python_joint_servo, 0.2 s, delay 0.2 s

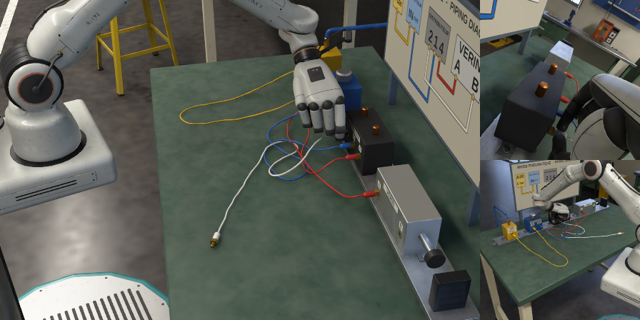R joints 2 47 81 -77 83 113, 695 -216 891, 10 -24 -97, -33 -92 20, 0, tips 24 53 154, 26 79 156, 10 64 89, -14 60 80, -31 59 73. Torso joints 538. Base. Camera -40 -1322 1778, 32 75 -58, 91 -42 -4
arm.servo_j([0.040, 0.828, 1.413, -1.342, 1.455, 1.975])
arm.gripper.move(0.000)
arm.move_thumb(0.024, 0.053, 0.154)
arm.move_index(0.026, 0.079, 0.156)
arm.move_middle(0.010, 0.064, 0.089)
arm.move_ring(-0.014, 0.060, 0.080)
arm.move_little(-0.031, 0.059, 0.073)
torso.move(0.538)
base.move(0.000, 0.000, 0.000)

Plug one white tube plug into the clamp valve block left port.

arm.servo_j([0.041, 0.856, 1.359, -1.342, 1.481, 1.946])
arm.move_thumb(0.027, 0.068, 0.147)
arm.move_index(0.029, 0.065, 0.148)
arm.move_little(-0.030, 0.059, 0.073)
